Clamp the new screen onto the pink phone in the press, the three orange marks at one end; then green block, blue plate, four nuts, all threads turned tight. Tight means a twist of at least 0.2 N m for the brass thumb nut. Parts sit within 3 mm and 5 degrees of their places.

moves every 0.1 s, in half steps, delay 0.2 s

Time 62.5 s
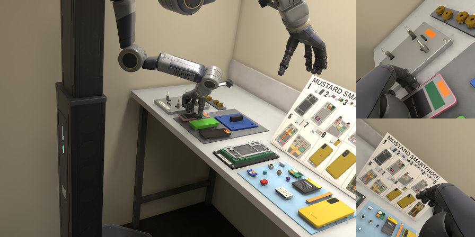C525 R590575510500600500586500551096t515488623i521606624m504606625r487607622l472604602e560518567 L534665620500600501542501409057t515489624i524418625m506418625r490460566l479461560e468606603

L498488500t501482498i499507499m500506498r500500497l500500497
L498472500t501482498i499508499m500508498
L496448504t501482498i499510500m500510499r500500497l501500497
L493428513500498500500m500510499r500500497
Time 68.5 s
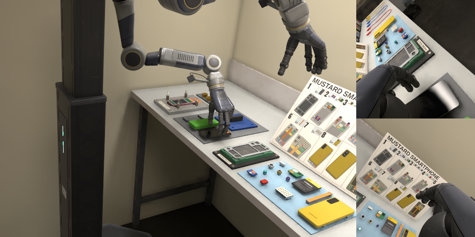C525 R590575510500600500586500551096t515488623i521606624m504606625r487607622l472604602e560518567 L553660586500600499457501590064t515493625i524414626m507413626r490460566l479461560e468606610

L500518500498502500500t500497500i500503500l500501500
L498516500t500496500i500502500
L498514500500500500500t500490499i500506500m500506499r500500498l500500498
L498512500t500498500i500501500m500502500r499500500l500499500
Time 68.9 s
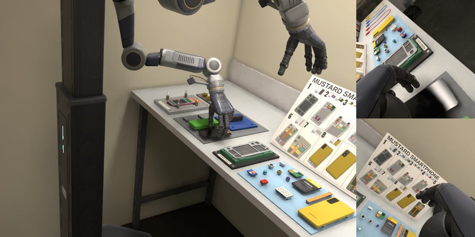C525 R590575510500600500586500551096t515488623i521606624m504606625r487607622l472604602e560518567 L553663586500600498457502590059t515490625i524415626m507415626r490460566l479461559e469606610

Lt499502500i500501500r500500501
L496502500m500499500r500500501l500500501
hold
L498500500t500501500
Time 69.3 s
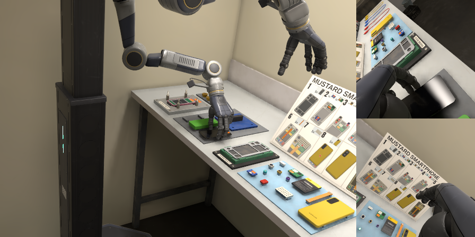C525 R590575510500600500586500551096t515488623i521606624m504606625r487607622l472604602e560518567 L553666586500600498457502590055t515488624i524418626m507418625r490460566l478460559e470606610

Lt500496500i500504500m500504500
Li500502500m500502500
L500498498t500495500i500502500m500502500r500499498l501500498
Lt500495500i500502500m500502500r500500497
Ll501500497
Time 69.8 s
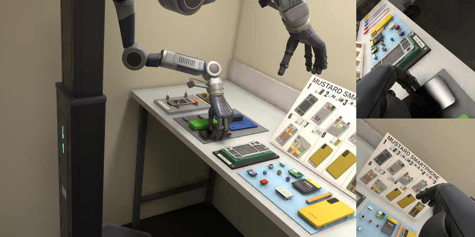C525 R590575510500600500586500551096t515488623i521606624m504606625r487607622l472604602e560518567 L553666586500600498457502590053t515487625i524419626m507419625r490460566l478461559e470606610

Lr500500497
L498496500l500499498
L496488500r500499498
L496474500
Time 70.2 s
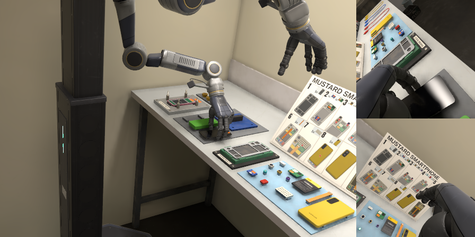C525 R590575510500600500586500551096t515488623i521606624m504606625r487607622l472604602e560518567 L554666586500600498457502590052t515487625i524419626m507419626r490460562l479461556e470606610

L496448504
L493426513
L479426538500498500500
L466442565500496502500
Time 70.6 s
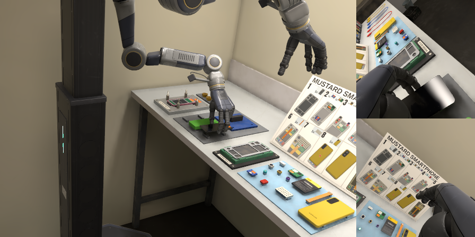C525 R590575510500600500586500551096t515488623i521606624m504606625r487607622l472604602e560518567 L553655587500600498457502590052t515487625i524419626m507419626r490459561l479460555e469606610

L459466584500496502500
L454488594
L453498599500498500500
L453500599500496500500
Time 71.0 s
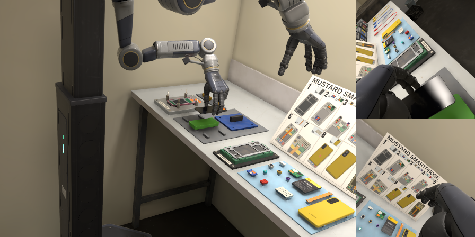C525 R590575510500600500586500551096t515488623i521606624m504606625r487607622l472604602e560518567 L546647601500600498455502589052t515487625i524419626m507419626r490459561l479460555e465607611

L452500597500496500500
L452500597500496502500
L452500597
L455500598502498502500
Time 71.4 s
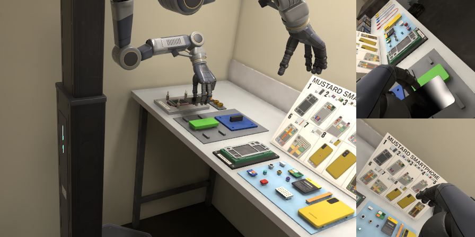C525 R590575510500600500586500551096t515488623i521606624m504606625r487607622l472604602e560518567 L535647626500600497452502588052t515487625i524419626m507419626r490459561l479460555e462608613

L454506596502496500500
L456516592
L464540571
L476562548
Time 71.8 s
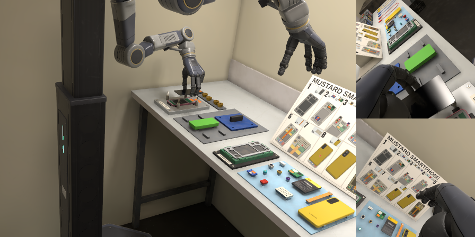C525 R590575510500600500586500551096t515488623i521606624m504606625r487607622l472604602e560518567 L525649647500600498450502587052t515487625i524419626m507419626r490459561l479460555e465607618

L488556523
L495536507
L498516498
L500504498
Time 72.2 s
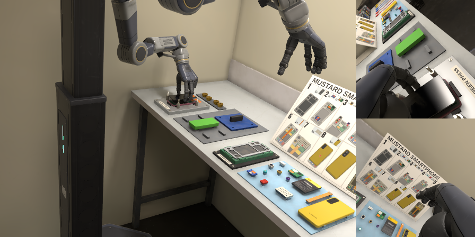C525 R590575510500600500586500551096t515488623i521606624m504606625r487607622l472604602e560518567 L522661654500600498450502587052t515487625i524419626m507419626r490459561l479460555e466606621

hold
hold
hold
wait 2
L500498498
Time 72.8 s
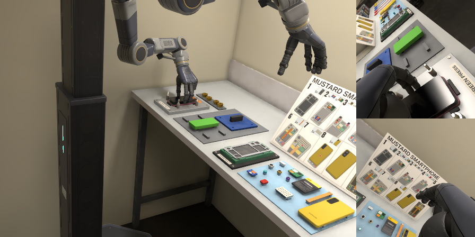C525 R590575510500600500586500551096t515488623i521606624m504606625r487607622l472604602e560518567 L522661654500600498451502587052t515487625i524419626m507419626r490459561l479460555e466606621

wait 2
Lt501496499
hold
L496500498500498500500
L496504498502498500500
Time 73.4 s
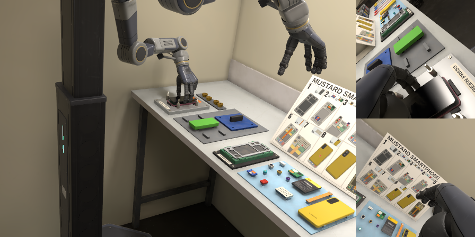C525 R590575510500600500586500551096t515488623i521606624m504606625r487607622l472604602e560518567 L522661654500600498451502587052t515487625i524419626m507419626r490459561l479460555e466606621

L496506498502498500500
L496508496
hold
L498502498
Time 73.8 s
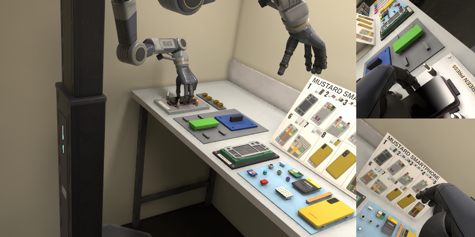C525 R590575510500600500586500551096t515488623i521606624m504606625r487607622l472604602e560518567 L522662654500600499449501586052t515487624i524419626m507419626r490459561l479460555e466606620

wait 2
L500500500t500497500
Lt500499500i500501500m500501500
Lt500501500i500499500m500499500
L498498500t500502500i500497500m500497500
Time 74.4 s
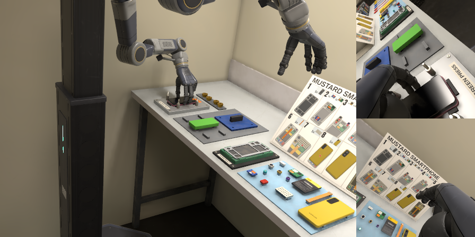C525 R590575510500600500586500551096t515488623i521606624m504606625r487607622l472604602e560518567 L522663654500600499449501586053t515487624i524419626m507419626r490459561l479460555e466606620

L500490496t500503500i500496500m500496500
L505484490t500505500i500495500m500495500
L515486469t500508500i500493500m500492500r500500502l500500502
L524492454m500494500r500501503l500501503
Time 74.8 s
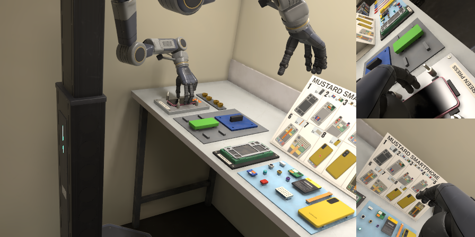C525 R590575510500600500586500551096t515488623i521606624m504606625r487607622l472604602e560518567 L522661653500600499449501586058t515489624i524416626m507416626r490459561l479460555e466606620

L522502458
L515510471r500500502l500501502
L507508483r500500502
L503504492l500500501
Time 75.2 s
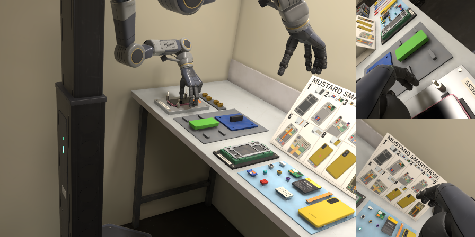C525 R590575510500600500586500551096t515488623i521606624m504606625r487607622l472604602e560518567 L527661645499600499449500586071t515496624i524410626m507410626r490460564l478461558e464607617

L502502500
L501502506
L495502507t499497501
L492502503
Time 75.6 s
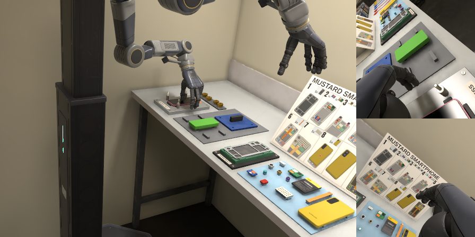C525 R590575510500600500586500551096t515488623i521606624m504606625r487607622l472604602e560518567 L528662644499600499449500586074t516499624i524410626m507410625r490460566l478461559e464607617

L492502499
L491500495t499499500
L493486495
L497468494
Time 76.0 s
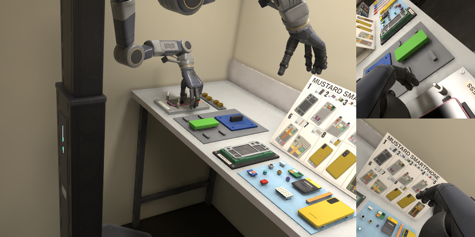C525 R590575510500600500586500551096t515488623i521606624m504606625r487607622l472604602e560518567 L527662644499600500449500586071t514496625i524410626m507410625r490460566l478461559e463607617

L506450479t500501500
L514444457t501501500
L524460434500502500500
L531480419
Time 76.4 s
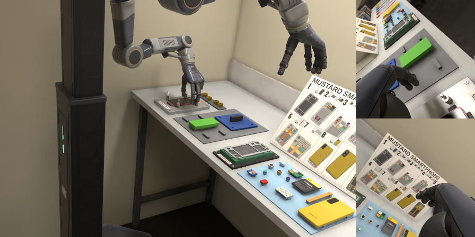C525 R590575510500600500586500551096t515488623i521606624m504606625r487607622l472604602e560518567 L528654641500600499449501586071t514496625i524410626m507410625r490460566l478461559e463607616

L532494413
L532498413500500498500
L532502413
L533506415
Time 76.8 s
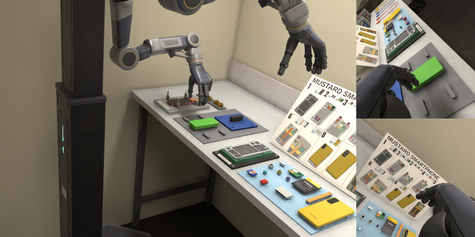C525 R590575510500600500586500551096t515488623i521606624m504606625r487607622l472604602e560518567 L536650620500600500450500587071t515496625i524410626m507410625r490460566l478461559e459608612

L528524427498502498500
L521540442
L511542467
L503532490
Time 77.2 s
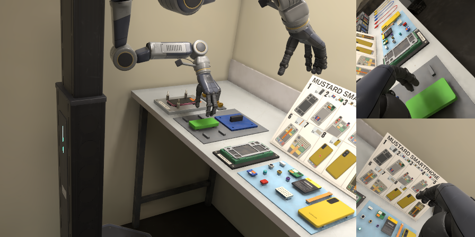C525 R590575510500600500586500551096t515488623i521606624m504606625r487607622l472604602e560518567 L542654605500600499451501587071t515496625i524410626m507410625r490460566l478461559e459608611

L498516498
L496504500
hold
hold
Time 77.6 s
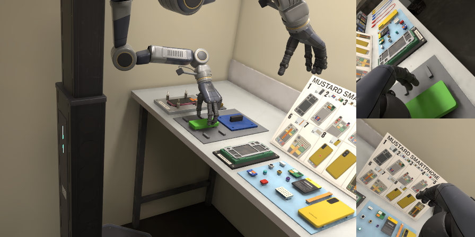C525 R590575510500600500586500551096t515488623i521606624m504606625r487607622l472604602e560518567 L543659602500600499451501587071t515496625i524410626m507410625r490460566l478461559e459608611

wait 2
L500508502t500493500i500507500m500508500
L502518502t500489500i500511500m500512500
L502522502t500489500m500512500
L500520500t500499500i500499500m500501500
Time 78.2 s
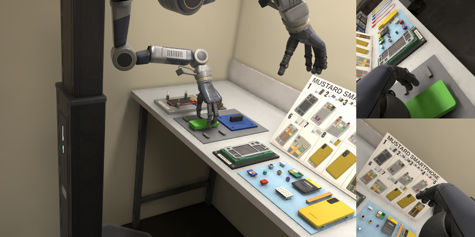C525 R590575510500600500586500551096t515488623i521606624m504606625r487607622l472604602e560518567 L543660602501600499451501587069t515495625i524411626m507411626r490460566l478461559e459608611

L498512500t500495499i499502499m499503499r500500499l501500499
Lt500491499i499504499m499504499r500500497l501500497
Lt500488499i499507500m500507499
Lt500489499i500506500m500507499r500500497
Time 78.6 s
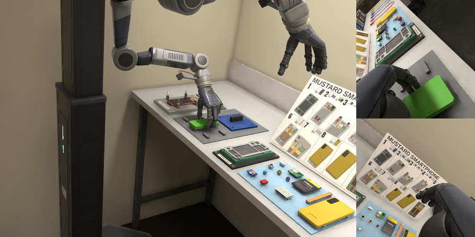C525 R590575510500600500586500551096t515488623i521606624m504606625r487607622l472604602e560518567 L544664603501600499451501587051t515486624i524419625m506420625r490460565l479461559e460608611

Li500506500m500507499r500500497l501499498
L498498500t501489498i500506499m500508498l501499498
L498486500r500500497l500499498
L498470500r500500497l500500498
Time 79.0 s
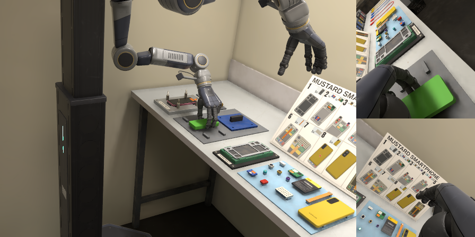C525 R590575510500600500586500551096t515488623i521606624m504606625r487607622l472604602e560518567 L544664603501600499451502587048t515484624i524422626m506422625r490460561l479460556e460608611

L495442507
L488422519t500488499m500506499r499499498l500500498
L476432548498498500500
L467454575
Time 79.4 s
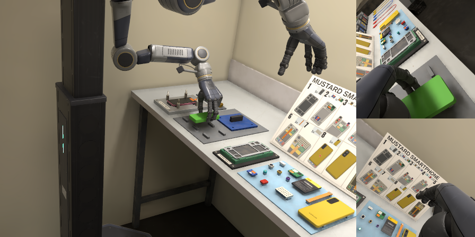C525 R590575510500600500586500551096t515488623i521606624m504606625r487607622l472604602e560518567 L543655604501600499451502587048t515485624i524422625m507422625r491460558l479460553e459608611

L460476592500500500500r500499499l500499499
L459492598
L457498600
L457500600500498500500t501488499r500499499l500499499
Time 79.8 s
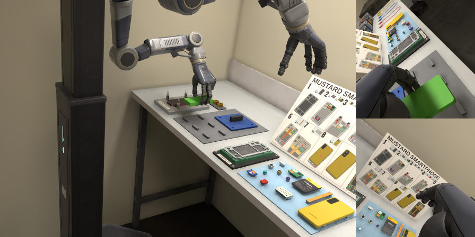C525 R590575510500600500586500551096t515488623i521606624m504606625r487607622l472604602e560518567 L535647624501600498450502587048t515485624i524422625m507422625r490459557l478459552e460608613

L457502598
L456510594
L465534579
L473556559
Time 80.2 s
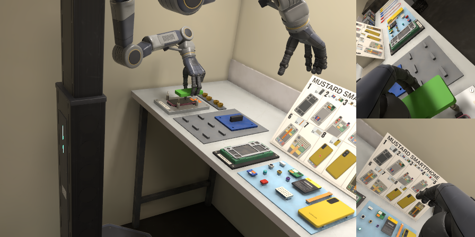C525 R590575510500600500586500551096t515488623i521606624m504606625r487607622l472604602e560518567 L526648646502600498449503586048t515485625i524422625m507422625r490458556l478458551e464607618

L485554531
L495538510
L498520498
hold
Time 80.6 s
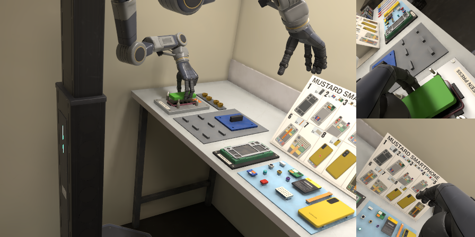C525 R590575510500600500586500551096t515488623i521606624m504606625r487607622l472604602e560518567 L522658654501600497449503586048t515485625i524422625m507422625r490458556l478458551e465606621

hold
hold
L498502498502500502500
L496504498502502502500
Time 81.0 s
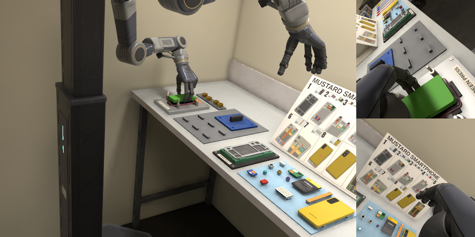C525 R590575510500600500586500551096t515488623i521606624m504606625r487607622l472604602e560518567 L522660654501600498449502586048t515485625i524422625m507422625r490458556l478458551e465606621

L496506498
L498506498
L498504498
L498500498
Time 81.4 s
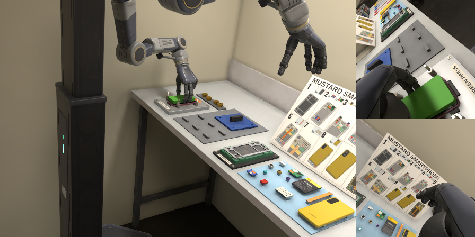C525 R590575510500600500586500551096t515488623i521606624m504606625r487607622l472604602e560518567 L522661654500600499450501587048t515485625i524422625m507422625r490458556l478458551e465606621

hold
L498498498502500500500
hold
hold
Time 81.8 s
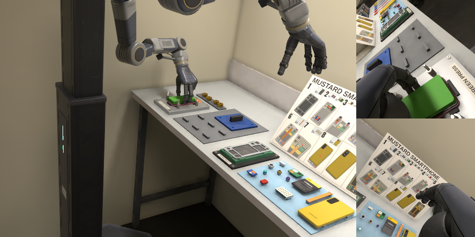C525 R590575510500600500586500551096t515488623i521606624m504606625r487607622l472604602e560518567 L522661654500600499450501587048t515485625i524422625m507422625r490458556l478458551e465606621

L500494500
L502492502
L502496502498500500500
L500504500
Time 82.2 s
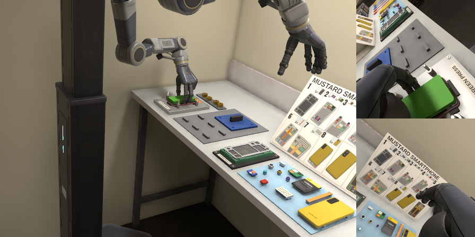C525 R590575510500600500586500551096t515488623i521606624m504606625r487607622l472604602e560518567 L522661654500600500450500587048t515485625i524422625m507422625r490458556l478458551e465606620

L500504500t502488498r500499500
hold
hold
hold
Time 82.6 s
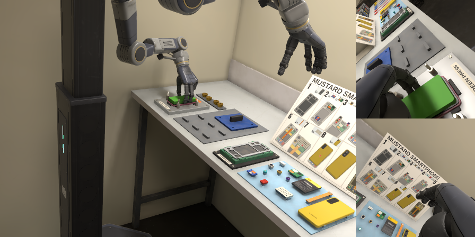C525 R590575510500600500586500551096t515488623i521606624m504606625r487607622l472604602e560518567 L523661654500600499450501587048t516485625i524422625m507422625r490458556l478458551e466606621

Lt500494500i500503500m500503500
L498498500500502500500t499500500i500501500m500501500
Lt500502500i500499500m500499500
L498494500t500502500i500497500m500497500
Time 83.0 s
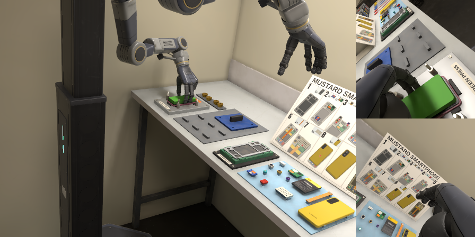C525 R590575510500600500586500551096t515488623i521606624m504606625r487607622l472604602e560518567 L523661654500600499450501587048t516485625i524422625m507422625r490457556l478458551e466606621

L500478498t500503500i500495500m500496500
L504462496t500503500m500496500
L524450482502500498500i500498500r500501501l500500501
L551448467503500494500r500502503l500502504
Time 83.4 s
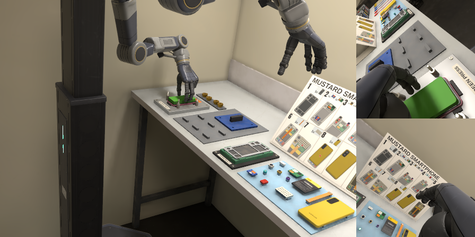C525 R590575510500600500586500551096t515488623i521606624m504606625r487607622l472604602e560518567 L523657654500600499451501587056t516489625i524417625m507418625r490457556l478458551e466606621

L570466454503502492500t499500500r500502506l500501503
L580488447503502490500t499500500r500501506l500501504
L584498446505500490500r500501503e525496490
L584500446505500488500r500500502l501502504
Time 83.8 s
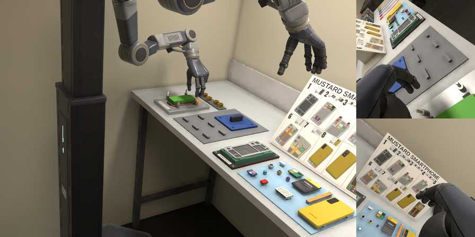C525 R590575510500600500586500551096t515488623i521606624m504606625r487607622l472604602e560518567 L538650645506600501452501588058t516490625i524417625m507417625r490459561l478459554e469605620

L584498446505502488500r500500502
L584498446505502488500r500500502l501501503
L584500446505500488500r500500502
L582502447505500488500r500500502
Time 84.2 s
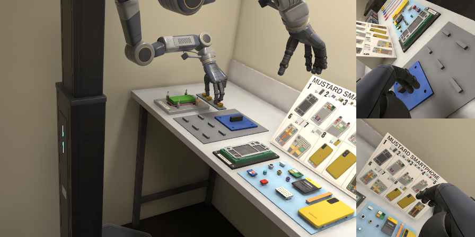C525 R590575510500600500586500551096t515488623i521606624m504606625r487607622l472604602e560518567 L555650635513599505453502588058t515490625i524417625m507417625r490460564l478461558e473604619

L578510451505502488500l500500501
L570520456505502490500
L546530472
L519532488502500496500
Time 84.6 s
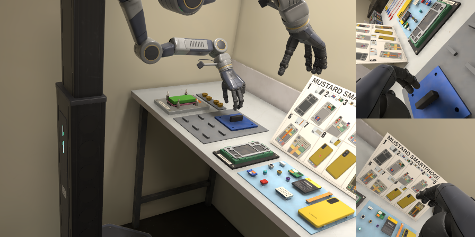C525 R590575510500600500586500551096t515488623i521606624m504606625r487607622l472604602e560518567 L575652622521597509454502589058t515490625i524417625m507417625r490460566l479461560e483600618

L502522498500500496500
hold
hold
hold
